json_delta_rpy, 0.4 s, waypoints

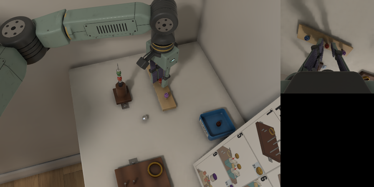R 811 -67 842, 0 0 -100, -11 -99 0, 23. Camera 401 -405 1495, 40 43 -81, 70 -72 -4

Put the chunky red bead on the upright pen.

{"arm": {"position": {"x": -0.1, "y": 0.5, "z": 0.0}, "grip": 0.07}}
